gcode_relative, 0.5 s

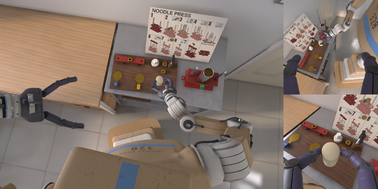R 387 -236 970, 78 7 -62, 8 -100 -1, 36, tips 0 -27 146, 0 26 146. L 289 98 1364, -3 -77 -64, -100 5 -1, 126, tips 0 75 146, 0 -74 147. Base. Camera 155 -79 1921, 19 -4 -98, -25 -97 0

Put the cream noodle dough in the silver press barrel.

T1 G91 G1 X-35.8 Y-103.1 Z54.5 A-0.1 B-0.4 C-12.7 S21.4
T2 G91 G1 X-0.1 Y-0.4 Z0.0
